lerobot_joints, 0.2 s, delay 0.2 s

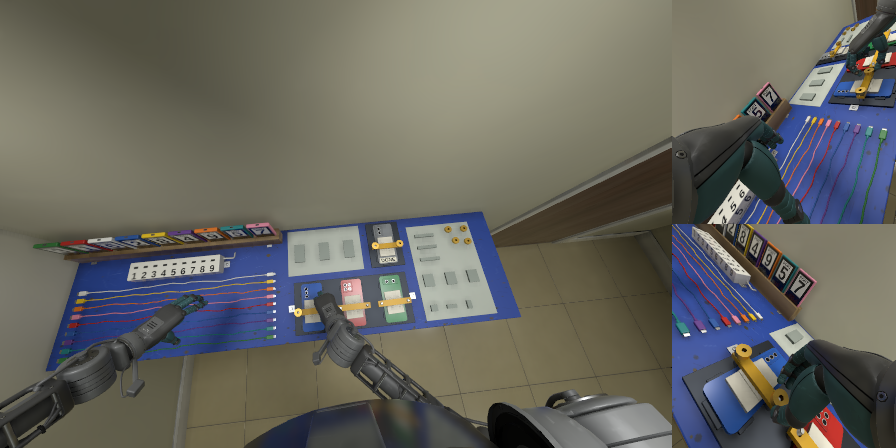R joints -30 8 -45 111 -35 -52 34, 229 29 49, 0 1 -100, 95 32 0, 31, tips 14 23 124, 23 69 125, 6 70 125, -10 40 65. L joints 40 106 -100 125 -7 2 66, 252 414 155, 0 0 -100, -82 57 0, 96, tips 15 12 123, 21 -106 124, 4 -106 125, -13 -107 122. Torso joints 583. Base. Head -9 69. Camera 215 -8 864, 36 -5 -93, -15 -99 0
{"right_j1.pos": -30.5, "right_j2.pos": 7.6, "right_j3.pos": -44.7, "right_j4.pos": 111.4, "right_j5.pos": -35.2, "right_j6.pos": -51.8, "right_j7.pos": 33.6, "right_grip.pos": 33, "right_thumb_x.pos": 14.4, "right_thumb_y.pos": 23.1, "right_thumb_z.pos": 124.1, "right_index_x.pos": 23.2, "right_index_y.pos": 69.0, "right_index_z.pos": 124.7, "right_middle_x.pos": 6.0, "right_middle_y.pos": 69.8, "right_middle_z.pos": 125.1, "right_ring_x.pos": -10.1, "right_ring_y.pos": 40.3, "right_ring_z.pos": 64.8, "left_j1.pos": 40.2, "left_j2.pos": 106.3, "left_j3.pos": -99.7, "left_j4.pos": 124.5, "left_j5.pos": -7.4, "left_j6.pos": 1.8, "left_j7.pos": 65.8, "left_grip.pos": 100, "left_thumb_x.pos": 15.0, "left_thumb_y.pos": 12.0, "left_thumb_z.pos": 123.1, "left_index_x.pos": 21.1, "left_index_y.pos": -105.7, "left_index_z.pos": 124.2, "left_middle_x.pos": 4.0, "left_middle_y.pos": -106.2, "left_middle_z.pos": 125.3, "left_ring_x.pos": -12.5, "left_ring_y.pos": -106.9, "left_ring_z.pos": 121.5, "t1.pos": 583.5, "forward.pos": 0.0, "left.pos": 0.0, "turn_left.pos": 0.0, "pan.pos": -8.6, "tilt.pos": 68.7}

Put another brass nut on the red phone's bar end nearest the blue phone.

{"right_j1.pos": -27.6, "right_j2.pos": 14.1, "right_j3.pos": -47.5, "right_j4.pos": 119.5, "right_j5.pos": -32.3, "right_j6.pos": -59.6, "right_j7.pos": 36.9, "right_grip.pos": 39, "right_thumb_x.pos": 14.4, "right_thumb_y.pos": 20.3, "right_thumb_z.pos": 124.0, "right_index_x.pos": 24.2, "right_index_y.pos": 73.0, "right_index_z.pos": 124.7, "right_middle_x.pos": 6.0, "right_middle_y.pos": 73.8, "right_middle_z.pos": 125.1, "right_ring_x.pos": -10.1, "right_ring_y.pos": 40.3, "right_ring_z.pos": 65.8, "left_j1.pos": 40.2, "left_j2.pos": 106.3, "left_j3.pos": -99.8, "left_j4.pos": 124.5, "left_j5.pos": -7.4, "left_j6.pos": 1.8, "left_j7.pos": 65.8, "left_grip.pos": 100, "left_thumb_x.pos": 15.0, "left_thumb_y.pos": 12.0, "left_thumb_z.pos": 123.1, "left_index_x.pos": 21.1, "left_index_y.pos": -105.6, "left_index_z.pos": 124.2, "left_middle_x.pos": 4.0, "left_middle_y.pos": -106.2, "left_middle_z.pos": 125.3, "left_ring_x.pos": -12.6, "left_ring_y.pos": -106.9, "left_ring_z.pos": 121.5, "t1.pos": 583.5, "forward.pos": 0.0, "left.pos": -0.1, "turn_left.pos": 0.0, "pan.pos": -8.8, "tilt.pos": 68.7}
